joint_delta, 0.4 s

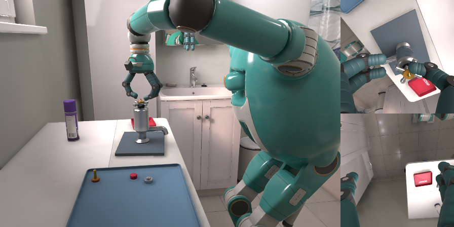R joints -59 105 124 124 -53 111 142, 275 -343 329, 0 0 -100, 0 100 0, 126, tips 0 -75 146, 12 74 147, -12 74 147. L joints 124 53 -84 100 -74 85 42, 488 66 177, 0 0 -100, 86 -51 0, 32, tips 0 25 130, 12 -24 131, -12 -24 130. Torso joints 400. Base. Camera 469 931 374, -8 -96 -28, -100 9 0

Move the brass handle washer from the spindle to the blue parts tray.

R500500500500500499500500 L500433519448493515355500t500500500i500500500m500500500 B500500500
